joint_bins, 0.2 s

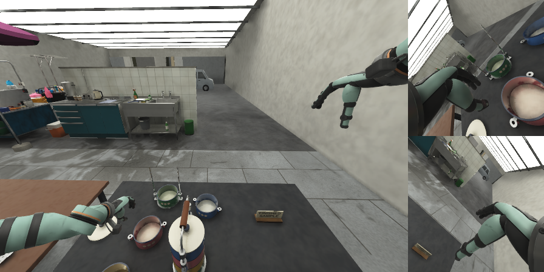R joints 91 78 -37 102 119 -113 77, 471 -272 598, 21 2 -98, 97 9 21, 81, tips 13 -10 103, 18 89 104, 3 90 105. L joints 38 90 -64 123 30 -48 97, 443 361 170, 22 1 -98, -98 -1 -22, 34, tips 12 -16 104, 20 -62 105, 5 -62 105. Torso joints 352. Base. Camera 102 10 696, 90 10 -43, 10 -99 0

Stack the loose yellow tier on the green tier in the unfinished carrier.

128 128 128 128 128 128 128 255 128 128 128 128 128 128 128 128 128 113 139 127 106 105 180 112 107 128 128 128 128 128 128 128 128 128 128 128 128 128
